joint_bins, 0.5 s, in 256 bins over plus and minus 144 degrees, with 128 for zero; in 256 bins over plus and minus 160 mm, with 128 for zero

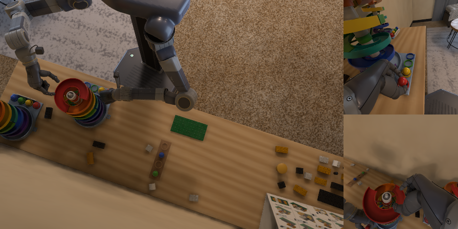R joints 46 81 -56 102 85 -80 45, 487 -92 1103, -14 44 -88, 96 27 -2, 27, tips 15 18 124, 15 76 126, 6 43 74, -10 40 66, -21 39 59. L joints 52 59 -120 105 61 -31 24, 340 4 768, -30 -30 -91, -71 70 0, 14, tips 16 -28 124, 15 -67 125, 7 -45 62, -10 -43 56, -22 -42 51. Torso joints 547. Base. Camera 558 540 2250, -18 -11 -98, -50 87 0

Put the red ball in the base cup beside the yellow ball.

128 128 128 128 128 128 128 72 128 128 128 128 128 128 128 128 128 128 128 128 128 128 128 128 127 127 126 128 129 127 0 128 130 129 128 126 128 128 128 128 128 128 128 128 128 128 128 128 128 128
